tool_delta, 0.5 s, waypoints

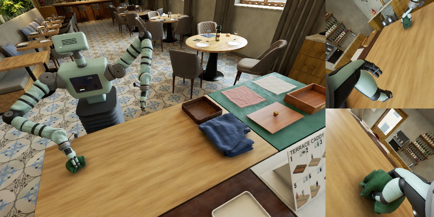R -569 827 551, 13 98 -16, 61 -21 -77, 15, tips 13 28 103, 18 54 105, 3 56 105. L -173 672 878, 0 100 0, 5 0 100, 48, tips 12 -9 105, 18 -70 105, 4 -70 105. Base. Camera 853, -4 62 78, 100 6 0

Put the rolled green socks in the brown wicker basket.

R500506468500500501486t501509498i499492498m500495499 L500500500500500500501t500500500i500499500m500500500 B500500500
